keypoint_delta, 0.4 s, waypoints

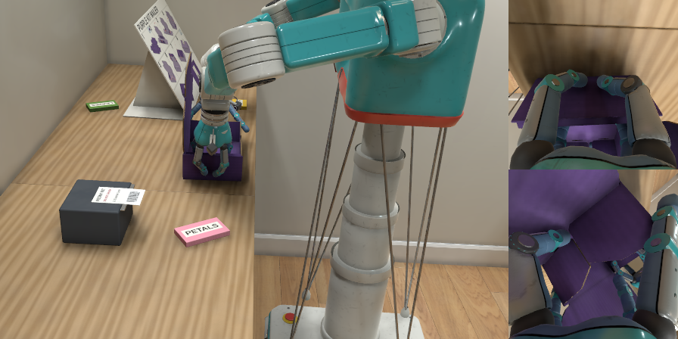R -72 591 1401, 3 64 -76, 2 -76 -64, 76, tips 0 -42 120, 85 0 117, 0 48 123, -69 0 123. L -67 601 1197, -6 99 13, -69 6 -73, 40, tips 0 15 123, 19 0 123, 0 -38 124, -37 0 123. Base. Camera 1433, 3 45 89, 100 -6 0

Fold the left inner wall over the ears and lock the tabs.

R502507501502513510500488489t500484501i495500503m500500500r506500502 L500502480504498545491488529t500491500i492500500m500502500r500500500 B500500500
